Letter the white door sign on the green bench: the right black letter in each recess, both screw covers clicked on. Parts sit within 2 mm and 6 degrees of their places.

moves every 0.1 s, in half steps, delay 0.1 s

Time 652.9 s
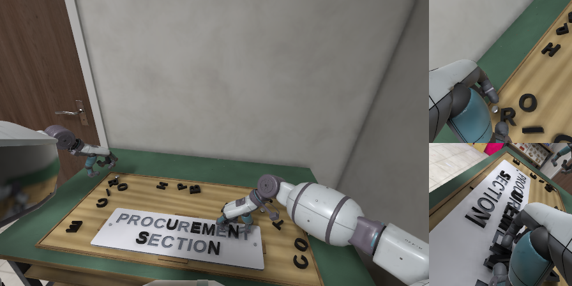C527 R527663382500600500401500513019t524531634i525584636m509556579e615589292 L376641442500600500445500416023t524472634i525412635m509446593e299583325

R500508500e499496504
R500510500e499498502
R500514500
R500510500
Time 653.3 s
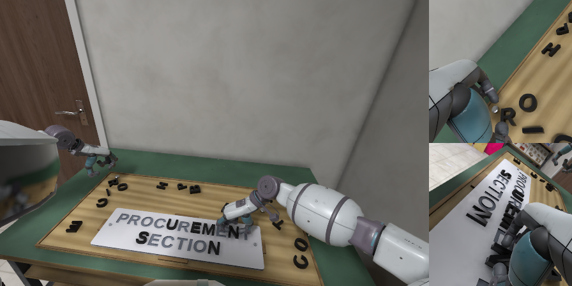C527 R527665382500600500401500513019t524531634i525584635m509556579e615589292 L376641442500600500445500416023t524472634i525412635m509446593e299583325

R500506500500498500500
hold
hold
R501500498t500504499i501495498
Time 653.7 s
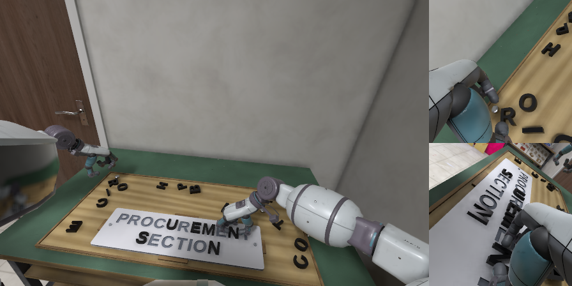C527 R527666382500600500401500513019t525530634i525584635m509556579e615589292 L376641442500600500445500416023t524472634i525412635m509446593e299583325

Rt500501500i500498500
R500498500t500499500i500501500
R500496500
R499486502t500498500i500502500
R501476502500502500500t500497500i500504500m500499505
R511470514500506500500t500494500i499507500m500500507
